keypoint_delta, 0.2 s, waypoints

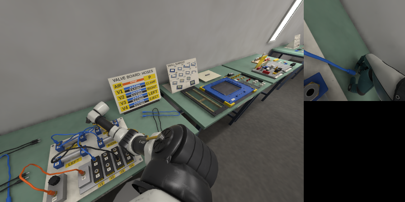R -389 659 534, 9 99 13, -82 0 57, 15, tips 17 25 106, 17 67 108, 6 43 74, -10 40 66, -21 39 60. Base. Head -64 40. Camera 662, 0 65 76, 100 -1 0

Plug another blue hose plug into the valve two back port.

R506500499491500504507500493t501508497i502491496m500500498r500500498l500501498 B500500500
